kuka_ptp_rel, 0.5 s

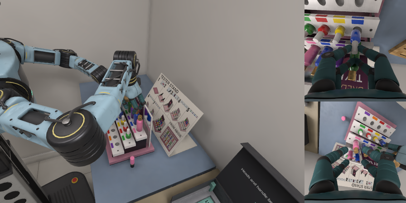R joints 113 67 -100 115 98 -90 -54, 453 -271 311, 15 3 -99, -20 98 0, 30, tips 18 -23 131, 19 23 131, -19 23 131, -19 -23 131. L joints 70 7 -81 91 48 -81 -21, 493 -98 175, 40 -20 -90, 24 96 -11, 9, tips 18 11 131, 19 -14 131, -19 -7 130, -19 4 130. Torso joints 812. Base. Camera 168 -742 767, 50 61 -61, 80 -59 7

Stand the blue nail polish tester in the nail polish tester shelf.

R: PTP_REL {A1 -0.01, A2 0.07, A3 -0.01, A4 0.01, A5 -0.02, A6 0.02, A7 -0.05}
R: GRIP(29.9)
L: PTP_REL {A1 -1.44, A2 2.18, A3 0.12, A4 0.68, A5 0.43, A6 2.89, A7 -0.43}
L: GRIP(0.0)
